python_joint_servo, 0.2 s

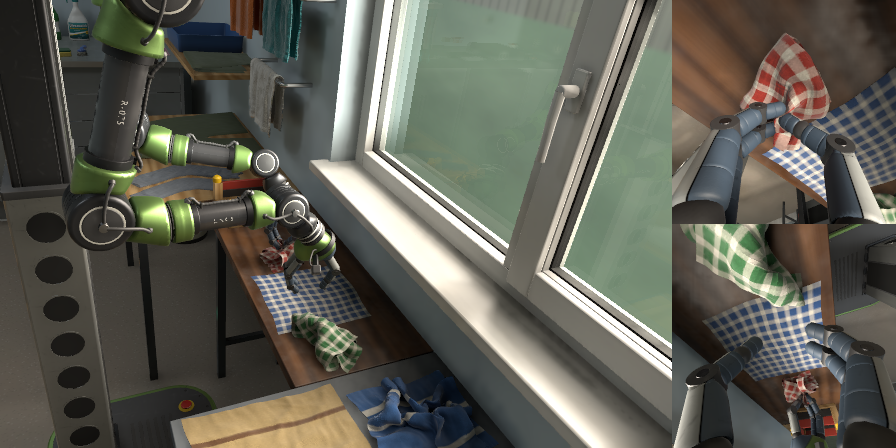R joints -5 -23 113 -6 -49 -155, 386 -184 119, 4 17 -99, -97 25 0, 47, tips 0 -33 146, 12 32 147, -12 31 147. L joints -15 -10 92 27 -50 135, 424 91 55, 0 0 -100, 67 -74 0, 0, tips 0 3 141, 12 -7 144, -12 -7 144. Torso joints 779. Base. Camera -38 -1076 822, 41 77 -48, 90 -42 10
right.servo_j([-0.079, -0.405, 1.965, -0.112, -0.853, -2.706])
right.gripper.move(0.047)
right.move_thumb(0.000, -0.033, 0.146)
right.move_index(0.012, 0.032, 0.147)
right.move_middle(-0.012, 0.031, 0.147)
left.servo_j([-0.256, -0.172, 1.601, 0.473, -0.879, 2.358])
left.gripper.move(0.000)
left.move_thumb(0.000, 0.003, 0.141)
left.move_index(0.012, -0.007, 0.144)
left.move_middle(-0.012, -0.007, 0.144)
torso.move(0.779)
base.move(0.000, 0.000, 0.000)

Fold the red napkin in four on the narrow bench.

right.move_thumb(0.000, -0.032, 0.145)
right.move_index(0.012, 0.032, 0.146)
left.servo_j([-0.259, -0.166, 1.572, 0.480, -0.857, 2.348])
left.move_thumb(0.000, -0.017, 0.127)
left.move_index(0.012, 0.011, 0.134)
left.move_middle(-0.012, 0.010, 0.135)
